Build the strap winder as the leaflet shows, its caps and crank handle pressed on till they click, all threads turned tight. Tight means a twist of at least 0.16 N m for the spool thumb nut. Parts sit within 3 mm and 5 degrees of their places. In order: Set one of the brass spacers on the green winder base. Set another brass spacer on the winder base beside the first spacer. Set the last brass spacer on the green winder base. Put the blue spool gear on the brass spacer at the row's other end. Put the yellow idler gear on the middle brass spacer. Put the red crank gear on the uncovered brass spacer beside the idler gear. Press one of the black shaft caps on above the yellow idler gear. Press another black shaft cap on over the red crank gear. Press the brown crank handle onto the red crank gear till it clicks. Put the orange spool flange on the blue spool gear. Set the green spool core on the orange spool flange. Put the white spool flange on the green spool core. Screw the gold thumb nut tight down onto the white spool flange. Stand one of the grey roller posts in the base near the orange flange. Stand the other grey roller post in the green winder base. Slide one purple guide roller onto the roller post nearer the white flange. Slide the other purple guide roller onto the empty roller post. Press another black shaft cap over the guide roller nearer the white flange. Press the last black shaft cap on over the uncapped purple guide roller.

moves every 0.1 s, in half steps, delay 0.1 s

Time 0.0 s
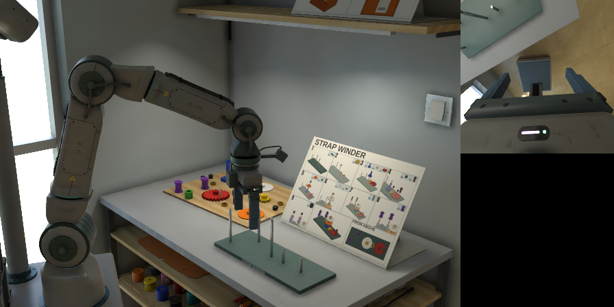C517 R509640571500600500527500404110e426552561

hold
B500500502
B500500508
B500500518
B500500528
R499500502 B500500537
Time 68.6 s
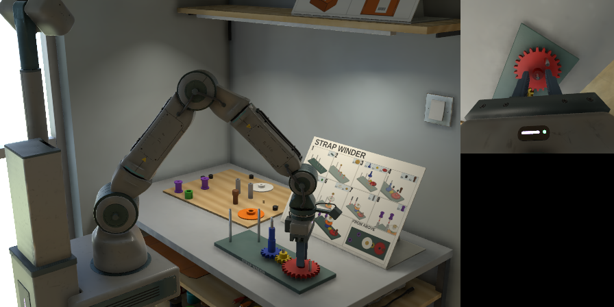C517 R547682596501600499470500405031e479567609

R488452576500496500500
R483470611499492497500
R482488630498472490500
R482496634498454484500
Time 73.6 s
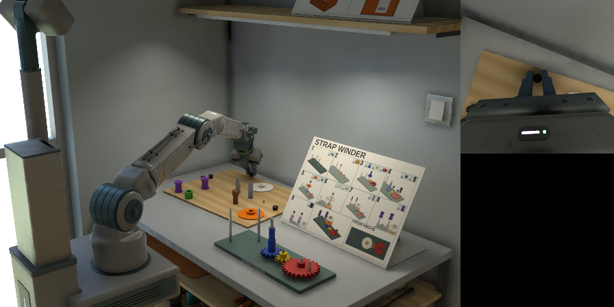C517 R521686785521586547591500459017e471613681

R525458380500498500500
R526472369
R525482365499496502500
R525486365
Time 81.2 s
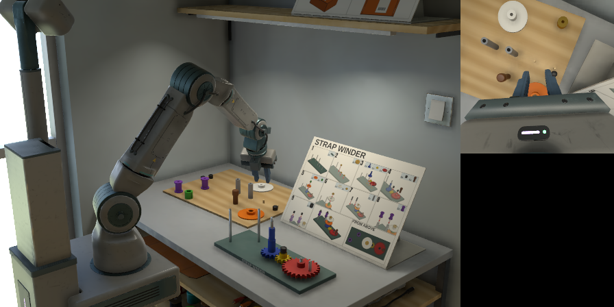C517 R526668715516591539593500462030e475568630

R433500615495502502500
R432500614
R429500615497500501500e478536580
R428500612497502501500e476540579
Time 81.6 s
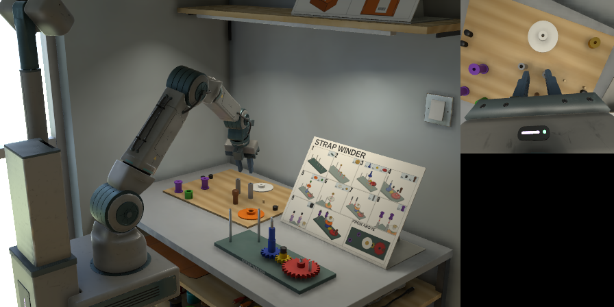C517 R512668740515592536592500461030e470574648

R428500612497502501500
R426500612496502500500
R428504608495502502500
R432514599
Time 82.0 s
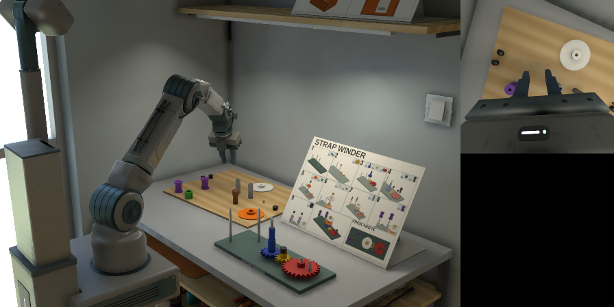C517 R497668764515593533592500460030e464583665

R439524589499500502500
R449540576
R460554561500500500500
R477558538
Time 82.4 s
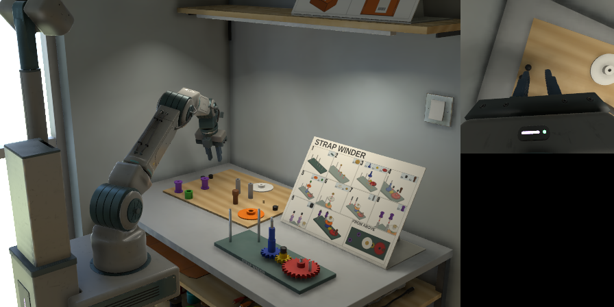C517 R484673783514594531591500460030e457599681

R489548519
R498526505
hold
hold
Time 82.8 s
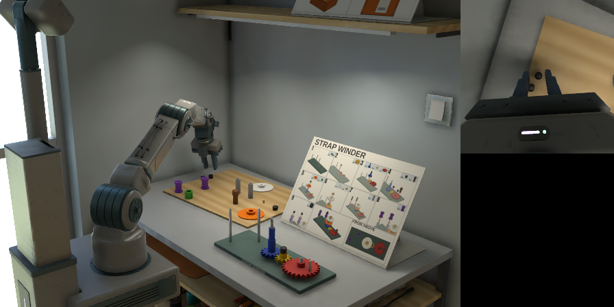C517 R481683789514594531591500460030e455608687

hold
hold
hold
R501516498
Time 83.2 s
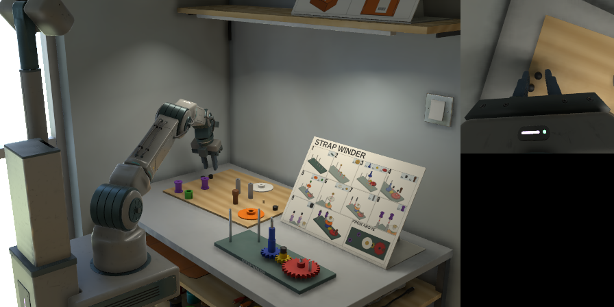C517 R481683789514594531591500460030e455607686

R503532499
R502540501
R502534501
R500520500
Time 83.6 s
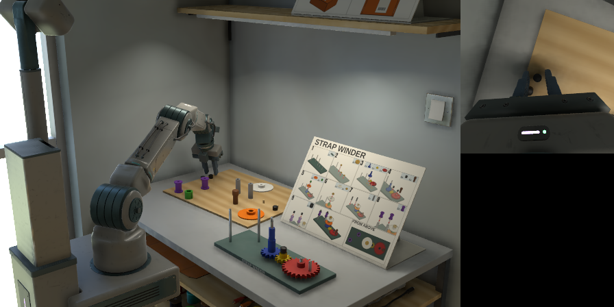C517 R481689789514594531591500460030e455609687

hold
hold
R499500497500500500470
hold
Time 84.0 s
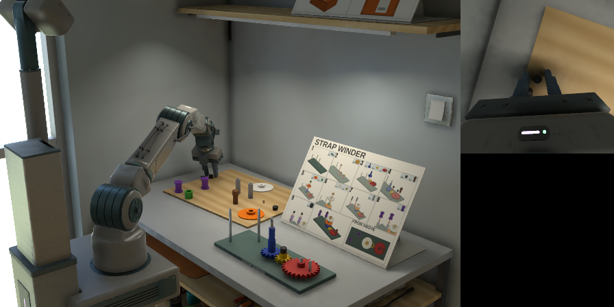C517 R481691789514594531591500460027e456611688

hold
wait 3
R501478498
R505454494
R516432468
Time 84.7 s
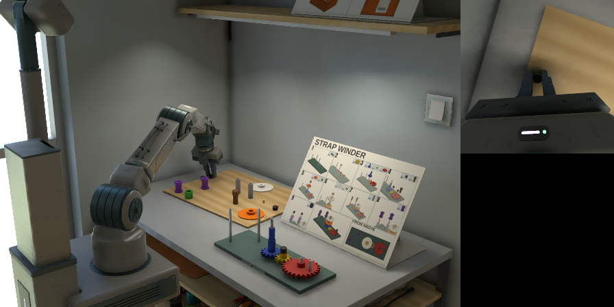C517 R481690788514594531591500460016e456610687

R531428440
R546438411500498500500
R554460393500494500500
R558482384499492502500
